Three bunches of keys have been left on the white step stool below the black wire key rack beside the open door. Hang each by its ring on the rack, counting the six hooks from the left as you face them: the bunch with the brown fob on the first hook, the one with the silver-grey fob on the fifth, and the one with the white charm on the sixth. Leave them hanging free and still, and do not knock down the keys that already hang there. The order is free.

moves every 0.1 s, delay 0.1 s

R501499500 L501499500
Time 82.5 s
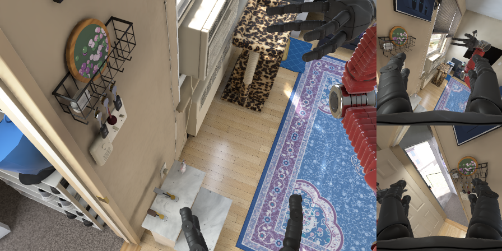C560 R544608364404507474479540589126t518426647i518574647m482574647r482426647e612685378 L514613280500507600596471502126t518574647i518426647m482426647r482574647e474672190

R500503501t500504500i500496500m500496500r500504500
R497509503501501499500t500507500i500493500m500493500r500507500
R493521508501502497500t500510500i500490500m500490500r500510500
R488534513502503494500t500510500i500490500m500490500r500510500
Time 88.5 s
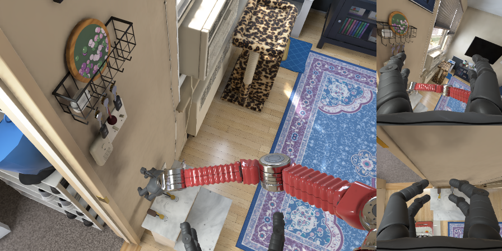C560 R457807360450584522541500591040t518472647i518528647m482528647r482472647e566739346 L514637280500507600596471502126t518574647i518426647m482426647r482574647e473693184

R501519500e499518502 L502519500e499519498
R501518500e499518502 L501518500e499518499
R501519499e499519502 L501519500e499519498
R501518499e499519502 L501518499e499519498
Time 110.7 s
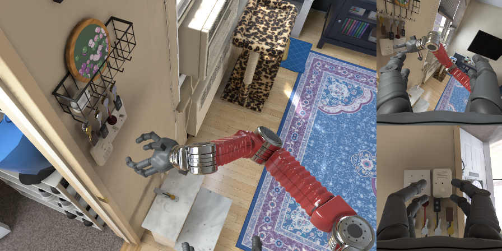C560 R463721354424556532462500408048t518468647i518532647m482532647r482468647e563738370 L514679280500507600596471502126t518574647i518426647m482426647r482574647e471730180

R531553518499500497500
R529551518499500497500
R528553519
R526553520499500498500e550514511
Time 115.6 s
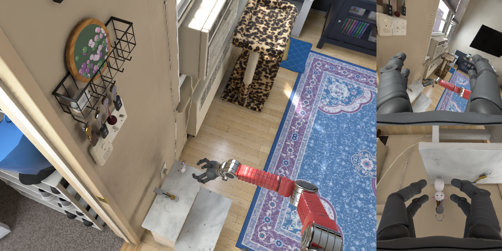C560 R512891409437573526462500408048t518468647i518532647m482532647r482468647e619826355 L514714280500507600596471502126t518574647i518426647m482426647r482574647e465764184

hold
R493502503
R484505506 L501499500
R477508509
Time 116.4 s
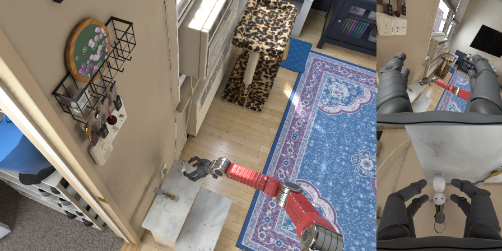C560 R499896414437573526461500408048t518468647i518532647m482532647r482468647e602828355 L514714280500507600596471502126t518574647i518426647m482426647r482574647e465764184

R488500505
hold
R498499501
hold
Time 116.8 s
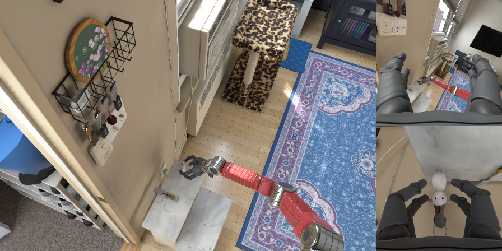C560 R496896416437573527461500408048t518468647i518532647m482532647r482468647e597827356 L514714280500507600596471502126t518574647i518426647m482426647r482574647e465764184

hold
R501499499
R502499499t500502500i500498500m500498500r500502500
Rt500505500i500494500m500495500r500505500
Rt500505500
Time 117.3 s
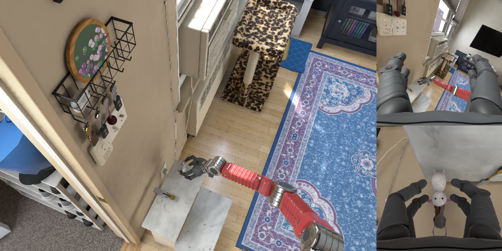C560 R496896416437573527461500408044t518470647i518530647m482530647r482470647e597828355 L514714280500507600596471502126t518574647i518426647m482426647r482574647e465764184

Rt500506500i500494500m500495500r500505500
Rt500506500i500494500m500495500r500505500
Rt500505500i500494500m500495500r500505500
Rt500505500i500494500m500495500r500505500
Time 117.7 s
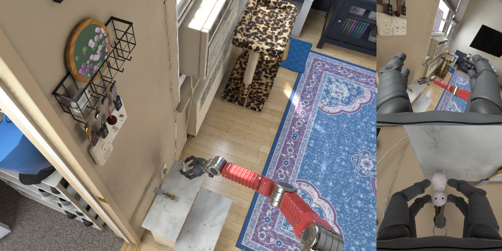C560 R496896416437573527461500408029t518477647i518523647m482524647r482476647e597828355 L514714280500507600596471502126t518574647i518426647m482426647r482574647e465764184

Rt500505500i500494500m500495500r500505500
Rt500505500i500494500m500499500r500501500
Rt500505500i500494500m500500499
Rt500505500i500494500
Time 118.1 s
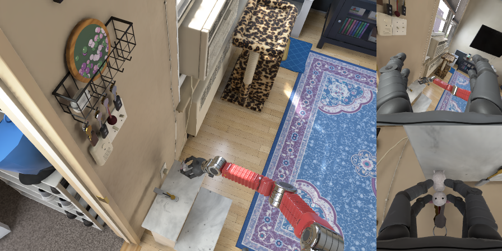C560 R496896416437573527461500408018t518482647i518517647m482523647r482477647e597828355 L514714280500507600596471502126t518574647i518426647m482426647r482574647e465764184

Rt500505500i500494500
Rt500505500i500494500
Rt500505500i500494500m500500501
Rt500505500i500494500
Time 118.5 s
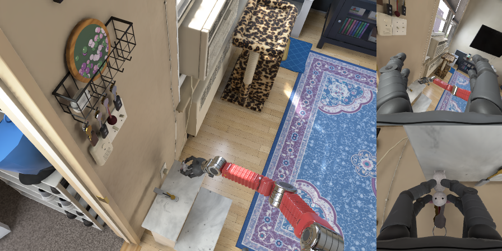C560 R496896416437573527461500408004t518489647i518509647m482524646r482477647e597828355 L514714280500507600596471502126t518574647i518426647m482426647r482574647e465764184

Rt500505500
Rt500501499i500498499m500498499r500502499
Rt500503498i500493497m500492498r500507498
Rt500507496i500487493m500486496r500514496
Rt500512494i500482490m500481493r500519493
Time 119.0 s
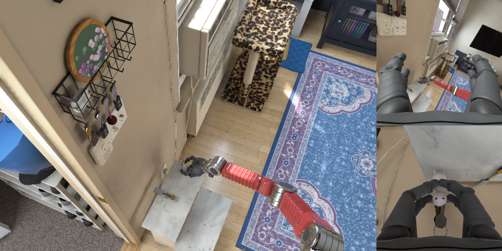C560 R496896416437573527461500408000t518492646i518505647m482523647r482478646e597828355 L514714280500507600596471502126t518574647i518426647m482426647r482574647e465764184

Rt500505498i500492496m500491497r500509497
Rt500502500i500497499m500496499r500504499
Rt500501499
Ri500497498
Ri500497498
hold
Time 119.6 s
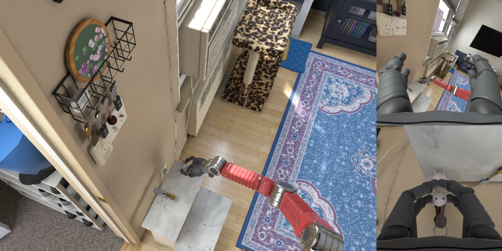C560 R496896416437573527461500408000t518492646i518505646m482523647r482478646e597828355 L514714280500507600596471502126t518574647i518426647m482426647r482574647e465764184

hold
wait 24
R501495500
R501491500
R502482499
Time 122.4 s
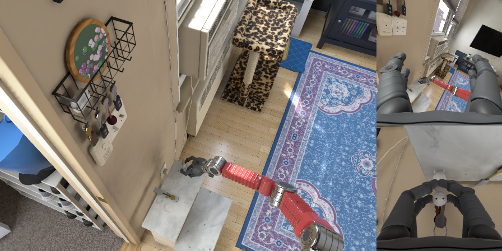C560 R496895416437573527461500408000t518492646i518505646m482523647r482478646e598827356 L514714280500507600596471502126t518574647i518426647m482426647r482574647e465764184

R504472498
R506458497
R508450494t500503500i500496499
R508443491
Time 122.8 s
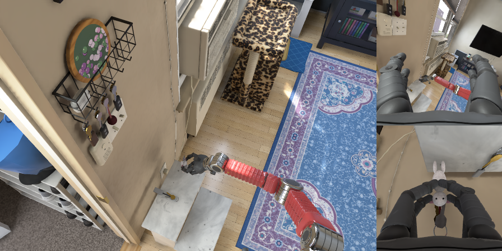C560 R498879414437573527461500408000t518492646i518505646m482523647r482478646e606824359 L514714280500507600596471502126t518574647i518426647m482426647r482574647e465764184

R507441488e523482514
R505440485i500496498
R502439484
R498440484
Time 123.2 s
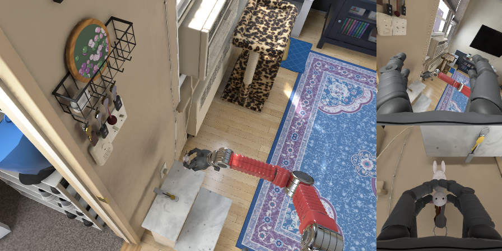C560 R500854408437573527461500408000t518492647i518505646m482523647r482478646e614817364 L514714280500507600596471502126t518574647i518426647m482426647r482574647e465764184

R494441486
R489439489t500502498
R486439490
R484441491t500502499
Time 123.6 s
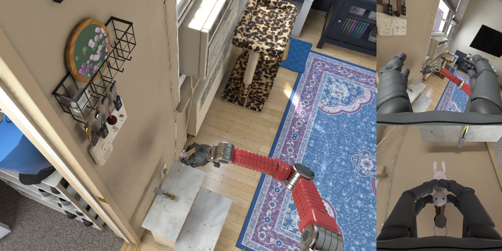C560 R496830403437573527461500408000t518492646i518505646m482523647r482478646e610811370 L514714280500507600596471502126t518574647i518426647m482426647r482574647e465764184

R482440491
R479441492
R476443494t500502499
R473445497
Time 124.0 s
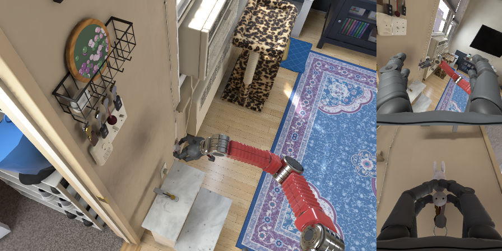C560 R489809401437573527461500408000t518492646i518505646m482523647r482478646e599805373 L514714280500507600596471502126t518574647i518426647m482426647r482574647e465764184

R470446498
R470449498
R474455498
R481466499
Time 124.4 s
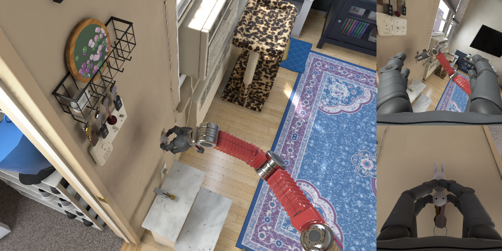C560 R475786400437573526461500408000t518492646i518505646m482523647r482478646e575793375 L514714280500507600596471502126t518574647i518426647m482426647r482574647e465764184

R488478500
R496490500
hold
hold
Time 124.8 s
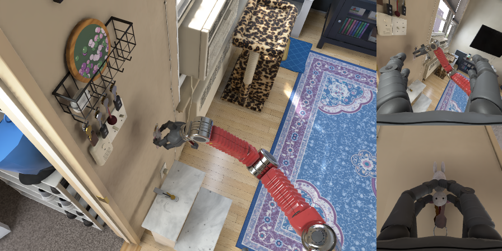C560 R472780400437573526461500408000t518492646i518505646m482523647r482478646e571790374 L514714280500507600596471502126t518574647i518426647m482426647r482574647e465764184

hold
hold
hold
L501498499
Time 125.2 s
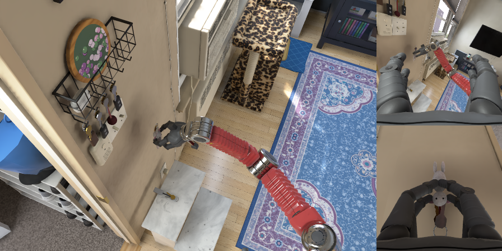C560 R472780400437573527461500408000t518492646i518505646m482523647r482478646e571790374 L514714280500507600596471502126t518574647i518426647m482426647r482574647e465764184

R501495500e502496500 L501496499e501497499
R501491500e503491501 L502492499e501494498
R501486499500500501500e503487500 L502488499e502490498
R501484499e503484499 L502485499e503487498
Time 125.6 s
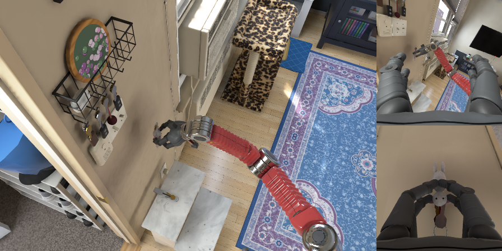C560 R472777400437573527461500408000t518492646i518505646m482523647r482478646e571787375 L514712280500507600596471502126t518574647i518426647m482426647r482574647e466761184

R501481499e503481499 L502482500e503484497
R501478499e503477499 L502478500500500501500e504481497
R501475500e502475499 L501475499e504479497
R501472500e501474499 L501473499e504477497
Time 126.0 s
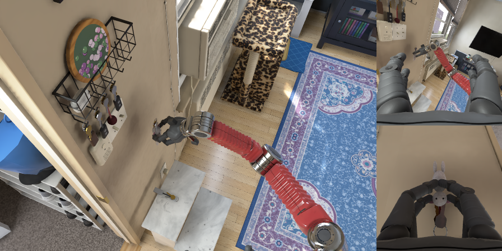C560 R472769400436572526461500408000t518492646i518505646m482523647r482478646e572777374 L515703280500507600596471502126t518574647i518426647m482426647r482574647e467753183

R501472499e501474499 L501472499e503476498
R501475499e501476499 L502476499e503479498
R501477500e502478499 L501479500e503481497
R501480500e502480499 L501481500e503483497
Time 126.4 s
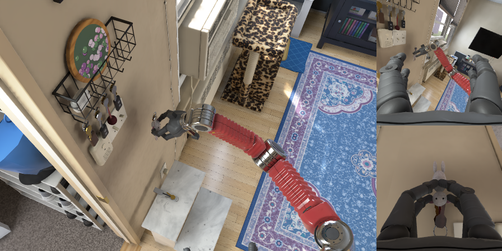C560 R472758400436573526461500408000t518492646i518505646m482523647r482478646e573767374 L515693280500507600596472502126t518574647i518426647m482426647r482574647e468743182

R501479500e502479499 L501479499e503482498
R501480499e502480498 L501479499e503483498
R501476499e501477498 L501476500e503479497
R501475499e501475499 L501475500e503478497
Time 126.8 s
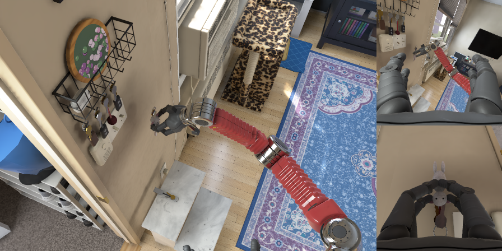C560 R472750400436573526461500408000t518492646i518505646m482523647r482478646e573757373 L515684280500507600596471502126t518574647i518426647m482426647r482574647e470735181

R501477500e502476499 L501477499e503480497
R501477500e502477499 L501478499e502480497
R501476500e501476499 L501476500e502479498
R501476499e501477499 L501477500e502479499
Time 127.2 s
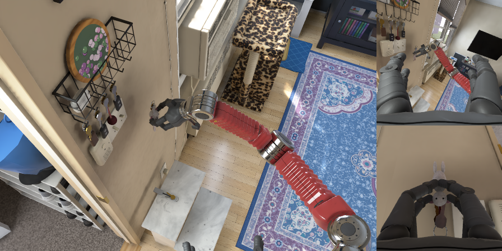C560 R472740400436573526461500408000t518492646i518505646m482523647r482478646e574747373 L514675280500507600596471502126t518574647i518426647m482426647r482574647e471726180

R501477499e501477499 L501477500e502479499
R501477500t500503499e502477499 L501477499e502479498
R501477500e502476500 L501477499e502479498
R501475499e501475500 L501475499e502478499
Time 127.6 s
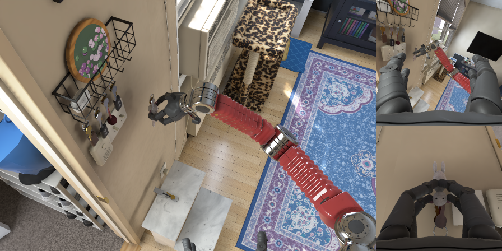C560 R472732400436573526461500408000t518492646i518505646m482523647r482478646e574740372 L514667280500507600596471502126t518574647i518426647m482426647r482574647e471719180

R501474499t500502499e500475500 L501475500e501477499
R501476499e500478499 L501477500e501479499
R501477500e501478499 L501478500e501480499
R500476500e501476500 L501476499e501479499
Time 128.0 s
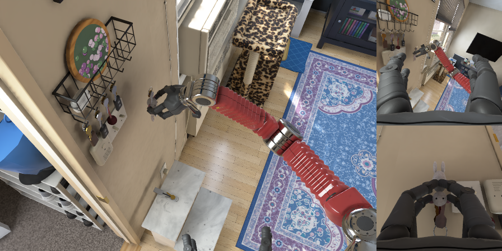C560 R472722400436573526461500408000t518492646i518505646m482523647r482478646e574727372 L514656280500507600596471502126t518574647i518426647m482426647r482574647e472707179

R501477500e501477500 L501477499e501479499
R501478500e501478500 L501478499e501480499
R501478499e501478500 L501478500e501480499
R501477499e501477500 L501477500e501479499
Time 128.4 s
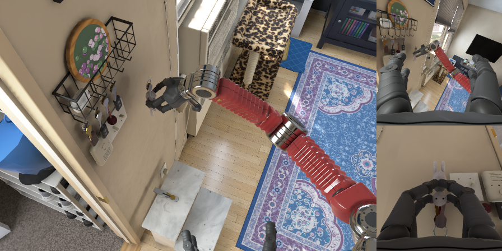C560 R472713400436573526461500408000t518492646i518505646m482523647r482478646e575717372 L514647280500507600596471502126t518574647i518426647m482426647r482574647e472698179

R501476499e501477500 L501476500e501478499
R501474500e500476500 L501475499500500499500e501477499
R501475500e500477500 L501476499e500478499
R501477499e501477500 L501477499e500479500
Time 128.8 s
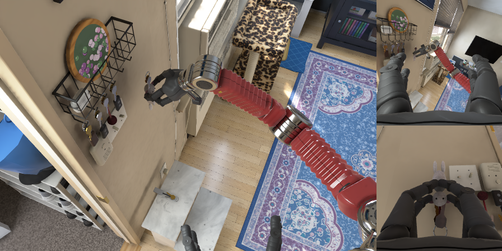C560 R472703400436573526461500408000t518492646i518505646m482523647r482478646e575707372 L514637280500507600596471502126t518574647i518426647m482426647r482574647e473688179

R501477499e501477500 L501477500e500479500
R501477500e501477500 L502477500e500479499
R501478500e502477501 L502479499e500480499
R502482499e503480501 L501483499e500484498
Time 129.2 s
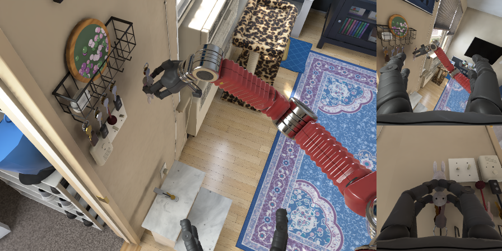C560 R471694400437573526461500408000t518492646i518505646m482523647r482478646e575698372 L514628280500507600596471502126t518574647i518426647m482426647r482574647e473679178

R502486499e502485500 L501487499e500488499
R501489500e501490500 L501489500e499490500
R501493500e500494501 L501493500
R501496500
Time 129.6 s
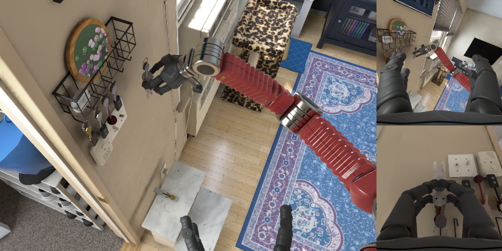C560 R472690400437573526461500408000t518492646i518505646m482523647r482478646e576693372 L514624280500507600596471502126t518574647i518426647m482426647r482574647e473676178

hold
hold
hold
hold
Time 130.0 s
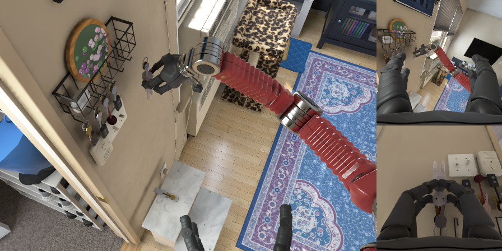C560 R472690400436573526461500408000t518492646i518505646m482523647r482478646e576693372 L514624280500507600596471502126t518574647i518426647m482426647r482574647e473675178

hold
hold
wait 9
R499497500499501496500
R497496500497502491500
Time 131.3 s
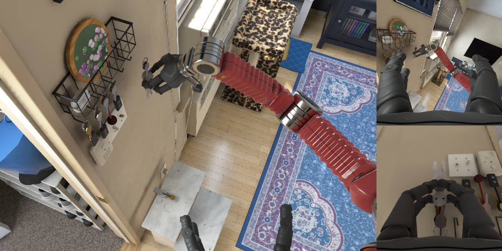C560 R472690400438574526461500408000t518492646i518505646m482523647r482478646e575692372 L514624280500507600596471502126t518574647i518426647m482426647r482574647e473675178

R493495501496502488500
R491495503495501487500
R490496503496500489500
R490497503497500492500
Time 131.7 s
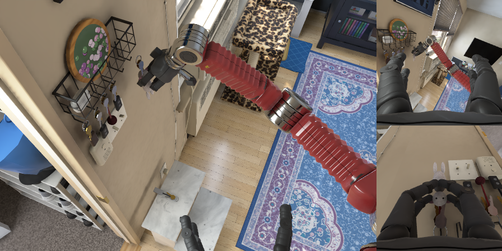C560 R468689401452585522460501409000t518492646i518505646m482523647r482478646e563682368 L514624280500507600596471502126t518574647i518426647m482426647r482574647e473675178

R491499503
R492500503
R493503503501500501500
R494506503501500503500
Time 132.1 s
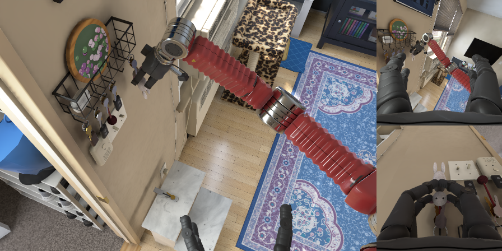C560 R464690403455587521460501409000t518492646i518505646m482523647r482478646e558678365 L514624280500507600596471502126t518574647i518426647m482426647r482574647e473675178

R495509503502500506500
R495509503503500508500
R495508503504501509500
R495505502504500509500
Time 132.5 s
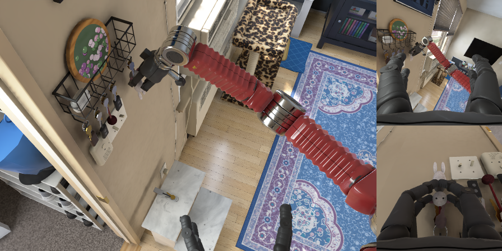C560 R461694404447581524459501409000t518492646i518505646m482523647r482478646e561685367 L514624280500507600596471502126t518574647i518426647m482426647r482574647e473675178

R495504501503500509500
R496503501503500507500
R498501500502500504500
hold
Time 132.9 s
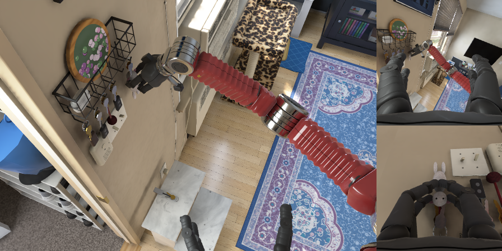C560 R459696405439574528459501409000t518492646i518505646m482523647r482478646e564689368 L514624280500507600596471502126t518574647i518426647m482426647r482574647e473675178

hold
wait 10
Rt500501499i500497499
Rt500495500i500505500m500498499r500501499
Rt500485501i500517501m500503500r500496500
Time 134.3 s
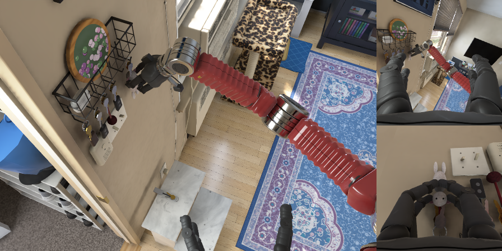C560 R459696405439574528459500409000t518491646i518505646m482523647r482478646e565689368 L514624280500507600596471502126t518574647i518426647m482426647r482574647e473675178

Rt500480501i500524501m500506500r500493500
Rm500506500
hold
hold
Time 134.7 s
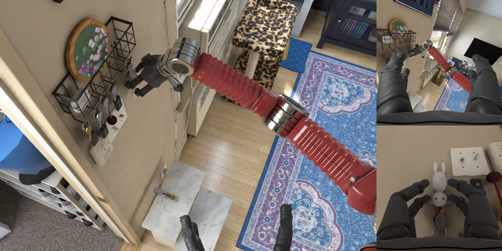C560 R459696405439574528459501409040t518471647i518528647m482528647r482472646e565689368 L514624280500507600596471502126t518574647i518426647m482426647r482574647e473675178

hold
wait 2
R504498499t500501500i500499500
R508499497m500499500r500501500
R516500493
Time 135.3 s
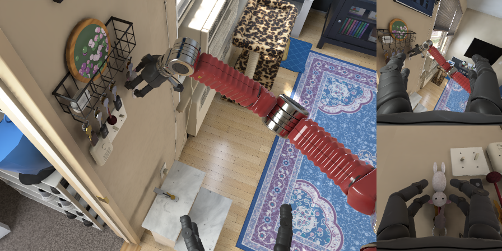C560 R459696405439574528459501409042t518471647i518529647m482529647r482471646e566690368 L514624280500507600596471502126t518574647i518426647m482426647r482574647e473675178

R523502490500499500500
R528507488502496499500
R528514486505493497500
R522521487510487495500
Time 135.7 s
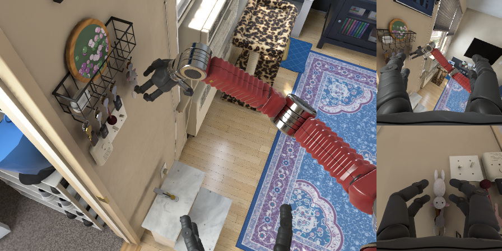C560 R469699400439574527462503407041t518472647i518528647m482528647r482472646e577695372 L514624280500507600596471502126t518574647i518426647m482426647r482574647e473675178

R515526489514481492500
R509528491516478491500
R507530492518477490500
R507531492518476490500
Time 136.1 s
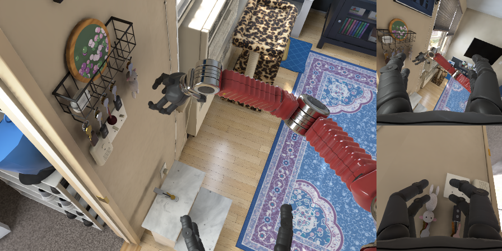C560 R474710396440575527490526404041t518472647i518528647m482528647r482472646e586699374 L514624280500507600596471502126t518574647i518426647m482426647r482574647e473675178

R506531492518475490500
R505530492518475491500
R504531493518475491500
R502530494518476491500
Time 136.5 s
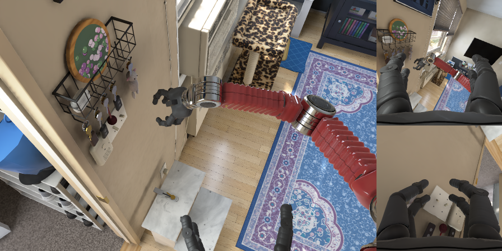C560 R477724393442577526529549418041t518472647i518528647m482528647r482472646e590700374 L514624280500507600596471502126t518574647i518426647m482426647r482574647e473675178

R499530495518475491500
R498531495517475491500
R498530495517475491500
R497531495518474491500
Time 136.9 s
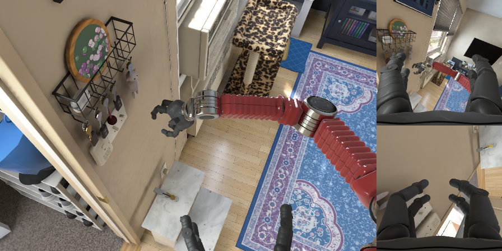C560 R476738391443579525561560448041t518472647i518528647m482528647r482472646e591702374 L514624280500507600596471502126t518574647i518426647m482426647r482574647e473675178

R497530495518474491500
R497529496517475491500
R497530496517475491500
R497530496517475491500
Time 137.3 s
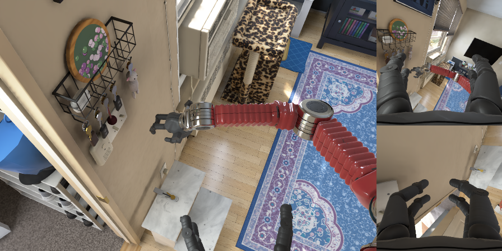C560 R474751389445580524581558492041t518472647i518528647m482528647r482472646e589704373 L514624280500507600596471502126t518574647i518426647m482426647r482574647e473675178

R496530496517475491500
R494530497517474491500
R492530498516474491500
R489531498516474491500
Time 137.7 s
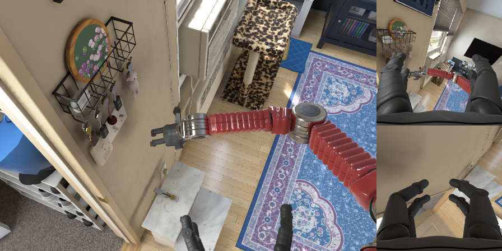C560 R472765388447582523583543535041t518472647i518528647m482528647r482472646e584706370 L514624280500507600596471502126t518574647i518426647m482426647r482574647e473675178

R488530499516473492500
R488531499516473492500
R489529500516474492500
R489528499516475492500
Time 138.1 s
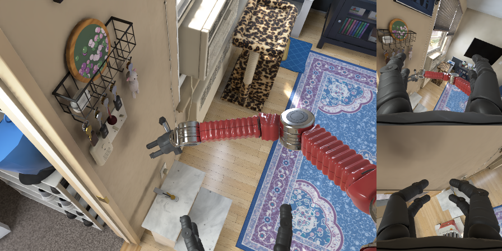C560 R467777388449583522569524568041t518472647i518528647m482528647r482472646e577708367 L514624280500507600596471502126t518574647i518426647m482426647r482574647e473675178

R490524499514478493500
R493518499510484495500
R496510500506489497500
R499504500503495498500
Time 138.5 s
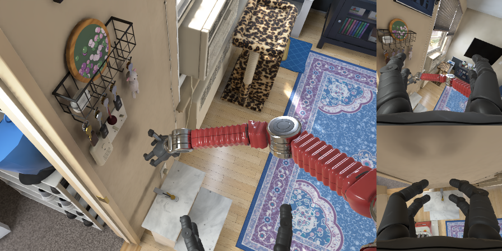C560 R463788387450584522544502590041t518472647i518528647m482528647r482472646e568710361 L514624280500507600596471502126t518574647i518426647m482426647r482574647e473675178

hold
R501498499
hold
hold
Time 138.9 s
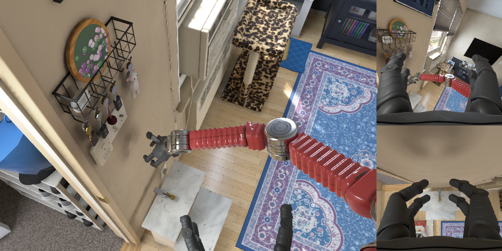C560 R462789387451584522541500591041t518472647i518528647m482528647r482472646e567710361 L514624280500507600596471502126t518574647i518426647m482426647r482574647e473675178

R501500500 L501500499
R501503500e500504500 L501503499e500505500
R501507499e500508500 L501507499e500509500
R500510500e500512500 L501510500e500512501
